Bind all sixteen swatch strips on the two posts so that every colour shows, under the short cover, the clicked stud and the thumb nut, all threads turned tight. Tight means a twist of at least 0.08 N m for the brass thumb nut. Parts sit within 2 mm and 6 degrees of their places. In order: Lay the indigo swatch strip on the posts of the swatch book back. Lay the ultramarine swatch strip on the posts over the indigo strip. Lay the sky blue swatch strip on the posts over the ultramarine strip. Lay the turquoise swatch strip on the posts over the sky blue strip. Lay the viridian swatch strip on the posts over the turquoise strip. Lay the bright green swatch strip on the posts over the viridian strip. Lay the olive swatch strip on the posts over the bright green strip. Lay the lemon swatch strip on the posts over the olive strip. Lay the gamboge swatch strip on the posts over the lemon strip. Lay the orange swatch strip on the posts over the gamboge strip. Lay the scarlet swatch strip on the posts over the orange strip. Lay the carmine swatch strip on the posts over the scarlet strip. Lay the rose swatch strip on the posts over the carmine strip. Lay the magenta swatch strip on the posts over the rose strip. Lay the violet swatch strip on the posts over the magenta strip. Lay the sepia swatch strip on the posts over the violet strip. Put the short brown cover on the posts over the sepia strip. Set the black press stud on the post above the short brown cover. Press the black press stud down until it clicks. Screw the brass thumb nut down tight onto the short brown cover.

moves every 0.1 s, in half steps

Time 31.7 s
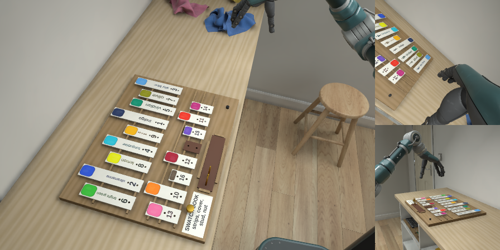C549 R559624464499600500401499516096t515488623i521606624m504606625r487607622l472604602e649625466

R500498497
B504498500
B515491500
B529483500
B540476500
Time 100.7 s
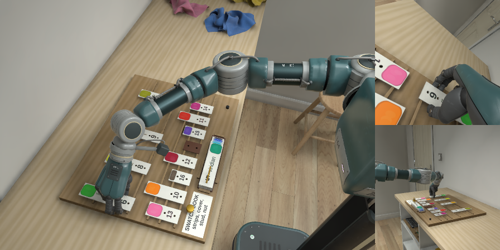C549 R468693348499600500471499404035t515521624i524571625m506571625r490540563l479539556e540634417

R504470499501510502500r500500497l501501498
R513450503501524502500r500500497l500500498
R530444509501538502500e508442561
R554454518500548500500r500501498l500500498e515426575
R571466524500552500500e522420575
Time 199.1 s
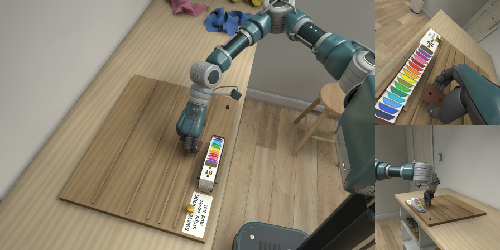C549 R518688397499600500466500406035t515521624i524571625m506571625r491540559l479539554e580618474

R506454479501548502500r499501497l500501498e514454507
R512460470500556500500e506458501
R515468462500558500500e500486500
R515476459500558500500m500491497r500501499l500501499e493506498
R515480459500560500500e481516490
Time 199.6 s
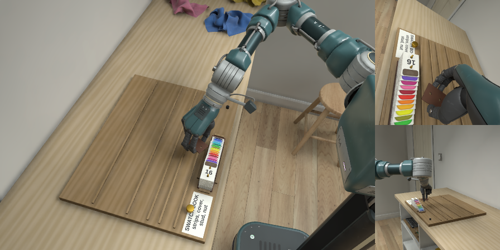C549 R520680390499600501426500433035t515521624i524571625m506571625r490541557l479540552e581612474

R516478456500562500500e466508481
R514476455500562500500r500501499l500501499
R515478452500562500500
R516484453500564500500
R518486452500564500500e422502430
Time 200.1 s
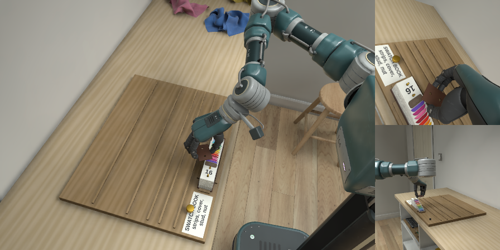C549 R524675379499600500402499482035t515521624i524571625m506571625r490542556l478542551e567614465

R518492452500562500500e420500418
R518498452500560500500e422498408
R517508455500552500500e433498412
R515518462503540500500e448506427
R508520478503522500500e472514456
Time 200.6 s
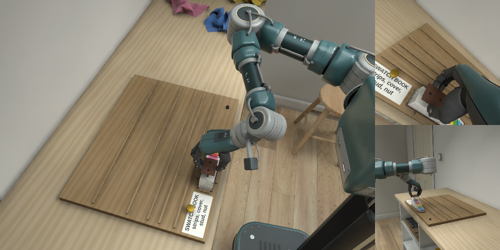C549 R527676368499600500403499523035t515521624i524571625m506571625r490542556l478542551e549614444

R504516492500510500500e490510482
Re500502500
hold
hold
hold
R502502496502498499500
